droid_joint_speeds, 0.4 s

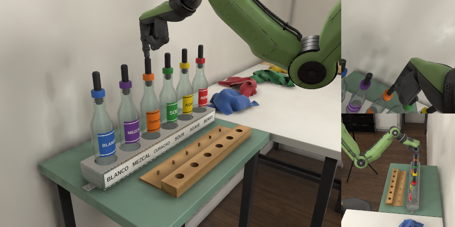R joints 22 18 110 -85 28, 595 -288 1098, 24 -2 -97, 88 -43 22, 0, tips 21 44 81, 17 48 125, 6 43 75, -10 41 67. Torso joints 844. Base. Camera 330 396 1237, 27 -88 -38, -96 -29 -1

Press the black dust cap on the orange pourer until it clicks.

[-0.07, 0.00, -0.09, 0.15, 0.01, 1.00, 0.000, 0.000, 0.000, 0.000, 0.000, 0.000, 0.000, 0.000, 0.000, 0.000, 0.000, 0.000, -0.001, 0.000, 0.000, 0.000]
